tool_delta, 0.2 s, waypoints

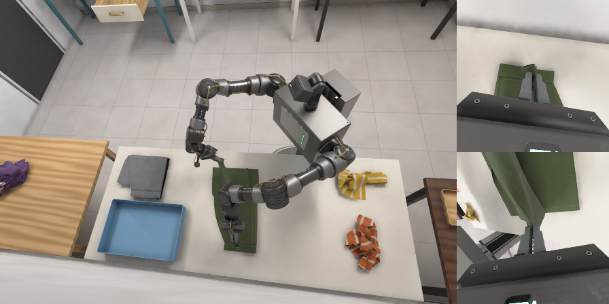R -220 1343 585, 56 82 -12, -81 57 12, 4. L -136 1368 151, 1 78 -62, -98 14 15, 7. Base. Camera 2270, -11 90 43, 99 12 0

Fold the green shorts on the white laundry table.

R503470491499499501498 L507484496499500499499
